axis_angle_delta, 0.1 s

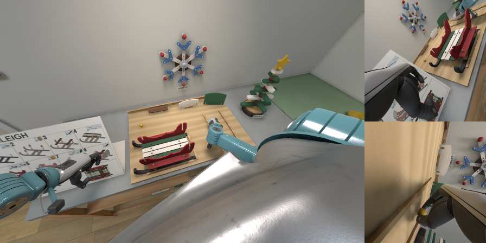R 338 -499 35, -11 -80 -59, 99 -14 0, 8, tips 15 31 124, 15 64 125, 7 44 68. L 398 157 166, 0 -1 -100, -70 71 0, 27, tips 16 -18 107, 16 -76 108, 6 -43 74. Base. Head -35 52. Camera 96 -43 652, 51 -35 -79, -57 -82 0

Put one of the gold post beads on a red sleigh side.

right position: 0.1 0.0 -0.1; rotation: -1.00 0.07 0.00 2.9; gripper: 0.0; thumb: 0.0 0.4 -0.1; index: 0.0 -0.4 -0.1; middle: 0.0 0.0 0.0
left position: 0.0 0.0 0.0; thumb: 0.0 0.0 0.1; index: -0.1 0.0 0.0; middle: 0.0 0.0 0.0
base: 0.0 0.0 0.0
